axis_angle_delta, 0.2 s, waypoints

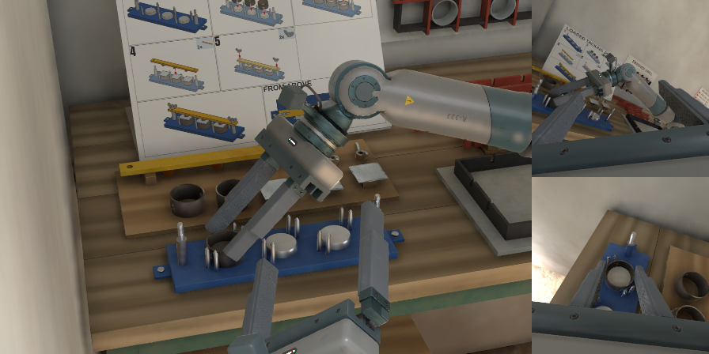R 669 153 44, 14 74 -66, 98 -18 0, 49. L 436 194 190, 72 -67 14, -58 -50 64, 128. Base. Camera -111 658 740, 68 -49 -54, -60 -80 -1

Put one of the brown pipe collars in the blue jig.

right position: 0.0 0.0 -0.1; rotation: -1.00 0.06 0.00 0.1; gripper: 6.4
left position: 0.0 0.0 0.0
base: 0.0 0.0 0.0
